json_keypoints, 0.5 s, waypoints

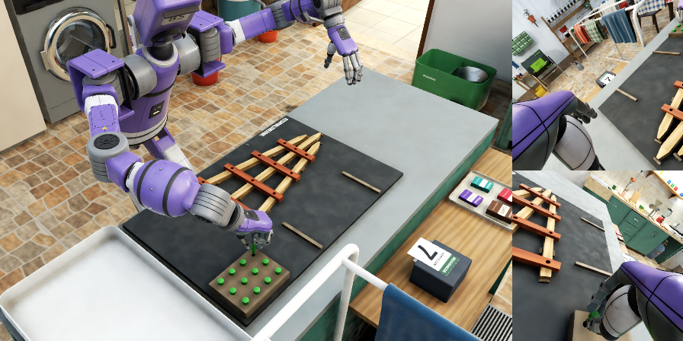R 659 -198 75, 0 0 -100, 37 93 0, 5, tips 15 36 124, 24 55 125, 6 57 125, -10 40 60. L 472 387 229, 0 0 -100, -97 25 0, 96, tips 15 12 123, 21 -106 124, 4 -106 125, -13 -107 122. Base. Camera 1214 -783 1007, -52 55 -65, 73 68 0
{"right": {"points": [659.2, -198.4, 195.2, 654.8, -209.9, 75.2, 664.2, -186.2, 75.3], "thumb": [15.2, 35.6, 123.9], "index": [24.1, 54.9, 125.4], "middle": [6.0, 57.1, 125.1], "ring": [-10.0, 40.4, 60.4]}, "left": {"points": [471.9, 387.5, 349.0, 415.6, 401.8, 229.1, 528.0, 373.1, 229.0], "thumb": [15.1, 12.0, 123.1], "index": [21.1, -105.7, 124.2], "middle": [4.0, -106.2, 125.3], "ring": [-12.5, -106.9, 121.5]}, "base": [0.0, 0.0, 0.000]}

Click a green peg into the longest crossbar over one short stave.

{"right": {"points": [612.1, -147.4, 218.9, 608.4, -153.7, 98.7, 615.8, -135.1, 99.1], "thumb": [17.0, 54.5, 116.7], "index": [22.1, 45.6, 121.9], "middle": [5.5, 47.7, 120.9], "ring": [-10.0, 42.3, 55.8]}, "left": {"points": [471.8, 387.2, 349.3, 415.5, 401.5, 229.3, 527.9, 372.8, 229.2]}}
